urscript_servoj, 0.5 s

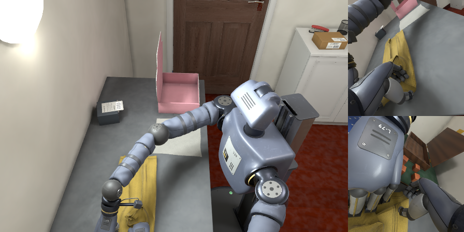R joints 86 -8 -84 43 92 -56 -16, 640 166 823, 0 0 -100, 45 89 0, 36, tips 15 21 124, 21 72 125, 4 72 125, -13 73 122, -28 75 109. L joints 73 51 -68 92 110 -77 -56, 520 192 822, 0 0 -100, 4 100 0, 35, tips 15 -22 124, 21 -72 125, 4 -71 126, -13 -73 122, -28 -74 109. Torso joints 530. Base. Camera 520 597 1879, -18 -69 -70, -97 24 1
servoj([1.5052, -0.1368, -1.4655, 0.7468, 1.6088, -0.9753, -0.2727]) # right
rq_move(159) # right
set_thumb([0.015, 0.021, 0.124]) # right
set_index([0.021, 0.072, 0.125]) # right
set_middle([0.004, 0.072, 0.125]) # right
set_ring([-0.013, 0.073, 0.122]) # right
set_little([-0.028, 0.075, 0.109]) # right
servoj([1.2772, 0.8869, -1.1886, 1.5992, 1.9188, -1.3460, -0.9717]) # left
rq_move(162) # left
set_thumb([0.015, -0.022, 0.124]) # left
set_index([0.021, -0.072, 0.125]) # left
set_middle([0.004, -0.071, 0.126]) # left
set_ring([-0.013, -0.073, 0.122]) # left
set_little([-0.028, -0.074, 0.109]) # left
set_torso([0.530])
set_base([0.000, 0.000, 0.0000])

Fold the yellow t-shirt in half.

servoj([1.4960, -0.1361, -1.4674, 0.7480, 1.6036, -0.9685, -0.2734]) # right
rq_move(158) # right
set_index([0.021, 0.073, 0.126]) # right
servoj([1.2700, 0.8831, -1.1895, 1.5934, 1.9176, -1.3452, -0.9855]) # left
set_middle([0.004, -0.072, 0.126]) # left
set_little([-0.028, -0.075, 0.109]) # left
set_base([0.000, 0.000, 0.0002])
